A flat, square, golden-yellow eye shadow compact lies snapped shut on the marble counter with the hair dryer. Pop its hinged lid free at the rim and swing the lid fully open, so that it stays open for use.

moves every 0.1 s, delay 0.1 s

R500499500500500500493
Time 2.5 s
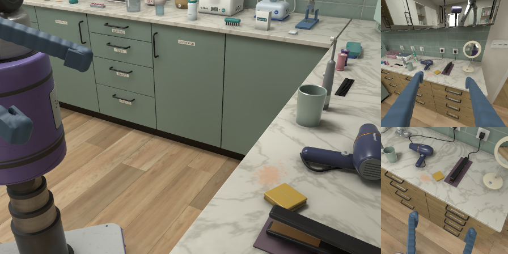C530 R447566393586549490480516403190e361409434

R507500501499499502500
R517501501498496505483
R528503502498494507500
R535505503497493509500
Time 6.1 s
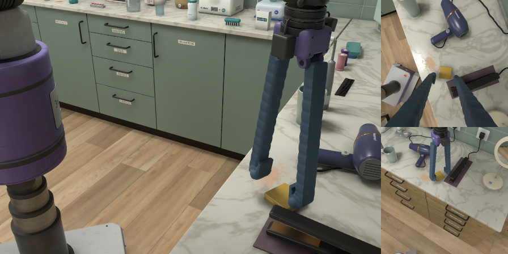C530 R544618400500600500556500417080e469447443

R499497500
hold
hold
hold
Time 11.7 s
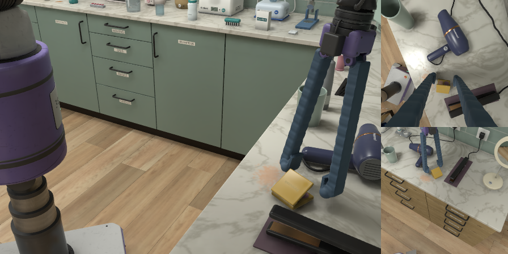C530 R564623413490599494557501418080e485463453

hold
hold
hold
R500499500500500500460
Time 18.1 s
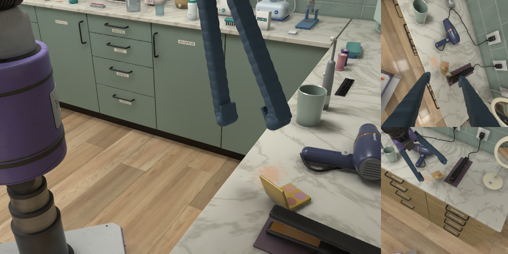C530 R530587411527592472550461422130e434410471

hold
hold
hold
hold
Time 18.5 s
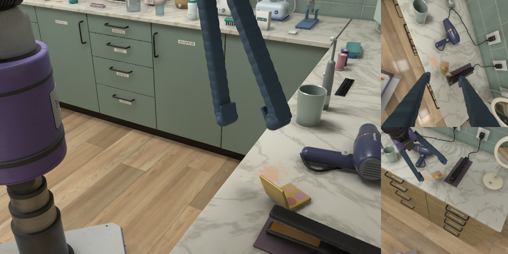C530 R530587411527592472550461422130e434410471

done
